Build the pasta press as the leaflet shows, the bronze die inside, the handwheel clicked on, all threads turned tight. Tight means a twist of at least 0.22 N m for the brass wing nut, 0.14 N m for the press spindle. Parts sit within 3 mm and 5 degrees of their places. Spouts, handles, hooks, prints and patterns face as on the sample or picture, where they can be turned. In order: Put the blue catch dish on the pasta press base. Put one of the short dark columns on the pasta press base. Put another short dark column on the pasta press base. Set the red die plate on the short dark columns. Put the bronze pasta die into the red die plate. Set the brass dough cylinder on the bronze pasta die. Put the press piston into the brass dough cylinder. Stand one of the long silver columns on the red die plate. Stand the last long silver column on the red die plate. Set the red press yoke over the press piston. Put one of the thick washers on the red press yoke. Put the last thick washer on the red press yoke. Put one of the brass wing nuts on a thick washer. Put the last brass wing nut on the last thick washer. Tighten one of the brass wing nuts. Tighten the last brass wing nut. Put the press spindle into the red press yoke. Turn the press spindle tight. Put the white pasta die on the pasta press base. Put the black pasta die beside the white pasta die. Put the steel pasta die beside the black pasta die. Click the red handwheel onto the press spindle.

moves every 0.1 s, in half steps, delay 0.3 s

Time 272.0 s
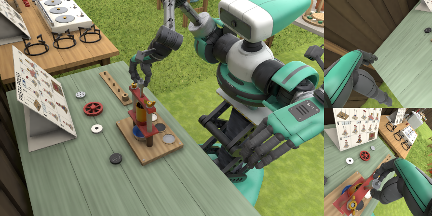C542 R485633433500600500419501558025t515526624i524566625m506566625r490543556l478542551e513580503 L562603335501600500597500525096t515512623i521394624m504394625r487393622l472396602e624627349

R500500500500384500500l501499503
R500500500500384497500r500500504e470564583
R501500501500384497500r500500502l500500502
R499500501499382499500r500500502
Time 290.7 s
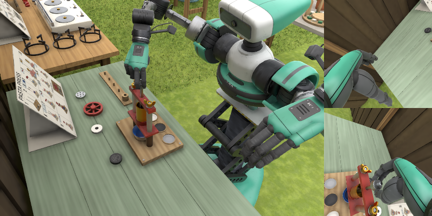C542 R487635433500600500485500401017t505530623i524560624m506565625r490543556l478542551e497606538 L562603335500600500597500525096t515512623i521394624m504394625r487393622l472396602e624627349

Rt500499500i500502500m500502500
Rt500498500i500502500m500503500
Rt504492500i500509500m500508500r500500503l501499503
Rt507491500i499513500m500508500r500499504l500499503
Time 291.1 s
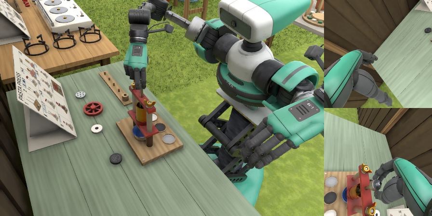C542 R486635432500600500494500400022t504527624i524563625m506566625r490543556l478542551e496607537 L562603335501600500597500525096t515512623i521394624m504394625r487393622l472396602e624627349

Rt508494500i500509500m500505500r500498507l501498506
Rt506498500l500499503
R500492500t504500501r500500504l500500503
R500474500r500500502l500500502e504486496
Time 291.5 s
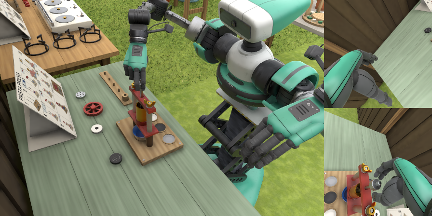C542 R486635433500600500494500400039t509520624i524573625m506574625r490542559l478541554e496607537 L562603335501600500597500525096t515512623i521394624m504394625r487393622l472396602e624627349

R496456501t502496500i500504500m500504500r500500502e506480492
R484446504500498500500t501490500i500509500m500510500e506478489
R465456507t501489500i500510500m500511500r500500502l501500501
R436492512m500507500
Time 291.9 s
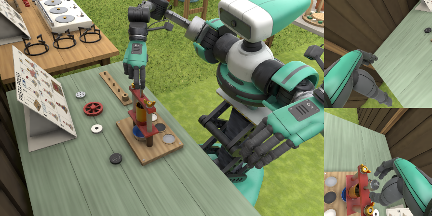C542 R486632433500600500494500400041t514519625i524575625m506575625r490541564l478540558e496606537 L562603335501600500597500525096t515512623i521394624m504394625r487393622l472396602e624627349

R418534516500498500500
R412562519t500499500l500499501
R419570518499498501500
R428576515499498501500
